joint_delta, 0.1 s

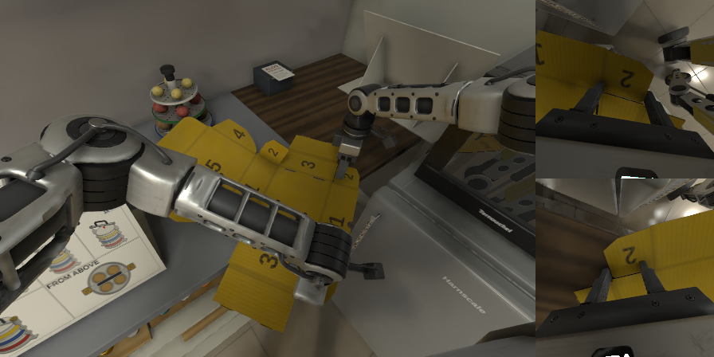R joints 80 37 -110 58 100 -66 -38, 531 -302 14, -6 4 -100, -84 53 7, 50. L joints 77 -13 -117 96 -117 67 -2, 258 -129 10, 14 -9 -99, -84 52 -17, 70. Torso joints 468. Base. Head -10 50. Camera 116 -13 517, 63 -11 -77, -17 -98 0

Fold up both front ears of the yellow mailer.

R500503499510499501506499 L501498503491506499491500 B500500500
